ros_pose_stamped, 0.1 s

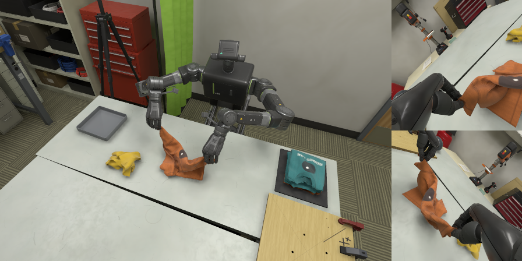R 589 -224 176, 7 1 -100, 92 38 6, 0, tips 15 42 125, 19 55 126, 5 48 126, -13 47 122, -27 49 110. L 680 79 168, 7 0 -100, -97 21 -6, 1, tips 15 -36 126, 20 -52 126, 4 -53 126, -12 -48 122, -27 -49 109. Base. Camera 1289 230 1026, -64 -23 -73, -36 93 2
right_pose: {position: {x: 0.5886, y: -0.2240, z: 0.1762}, orientation: {x: 0.559, y: 0.829, z: 0.022, w: 0.026}}
right_gripper: {position: 0.0000}
right_thumb: {thumb_x: 0.0145, thumb_y: 0.0417, thumb_z: 0.1248}
right_index: {index_x: 0.0186, index_y: 0.0545, index_z: 0.1263}
right_middle: {middle_x: 0.0046, middle_y: 0.0475, middle_z: 0.1259}
right_ring: {ring_x: -0.0128, ring_y: 0.0467, ring_z: 0.1220}
right_little: {little_x: -0.0272, little_y: 0.0492, little_z: 0.1095}
left_pose: {position: {x: 0.6804, y: 0.0790, z: 0.1678}, orientation: {x: -0.627, y: 0.778, z: -0.020, w: 0.027}}
left_gripper: {position: 0.0009}
left_thumb: {thumb_x: 0.0153, thumb_y: -0.0364, thumb_z: 0.1257}
left_index: {index_x: 0.0201, index_y: -0.0520, index_z: 0.1261}
left_middle: {middle_x: 0.0044, middle_y: -0.0526, middle_z: 0.1262}
left_ring: {ring_x: -0.0123, ring_y: -0.0477, ring_z: 0.1220}
left_little: {little_x: -0.0272, little_y: -0.0493, little_z: 0.1094}
base: {forward: 0.0000, left: 0.0000, turn_left: 0.000}

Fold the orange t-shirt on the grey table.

right_pose: {position: {x: 0.6086, y: -0.2220, z: 0.1998}, orientation: {x: 0.558, y: 0.829, z: 0.026, w: 0.033}}
right_thumb: {thumb_x: 0.0193, thumb_y: 0.0750, thumb_z: 0.1079}
right_index: {index_x: 0.0197, index_y: 0.0339, index_z: 0.1172}
right_middle: {middle_x: 0.0055, middle_y: 0.0376, middle_z: 0.1198}
right_ring: {ring_x: -0.0128, ring_y: 0.0475, ring_z: 0.1220}
right_little: {little_x: -0.0271, little_y: 0.0492, little_z: 0.1095}
left_pose: {position: {x: 0.6802, y: 0.0994, z: 0.1895}, orientation: {x: -0.610, y: 0.791, z: -0.025, w: 0.030}}
left_gripper: {position: 0.0000}
left_thumb: {thumb_x: 0.0192, thumb_y: -0.0728, thumb_z: 0.1086}
left_index: {index_x: 0.0193, index_y: -0.0311, index_z: 0.1173}
left_middle: {middle_x: 0.0047, middle_y: -0.0425, middle_z: 0.1213}
left_ring: {ring_x: -0.0123, ring_y: -0.0482, ring_z: 0.1219}
left_little: {little_x: -0.0271, little_y: -0.0492, little_z: 0.1094}
base: {forward: 0.0000, left: -0.0001, turn_left: 0.000}
